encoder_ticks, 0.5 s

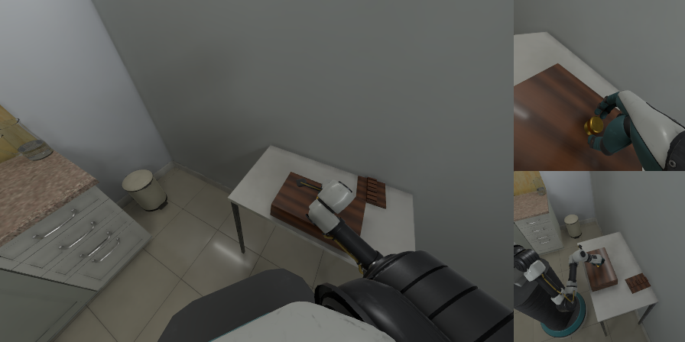R joints -20 37 129 -4 -86 68, 333 -405 118, 6 -4 -100, 67 -74 7, 40, tips 15 19 124, 23 74 125, 6 74 125, -9 40 62, -21 37 59. Torso joints 447. Base. Camera 64 -32 699, 64 -23 -74, -35 -94 0
1816,2464,3519,2007,1067,2824,40,15,19,124,23,74,125,6,74,125,-9,40,62,-21,37,59,447,0,0,2048

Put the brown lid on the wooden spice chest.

1811,2539,3563,2060,1026,2875,39,15,19,124,23,75,125,6,74,125,-9,40,65,-20,38,59,447,0,0,2048
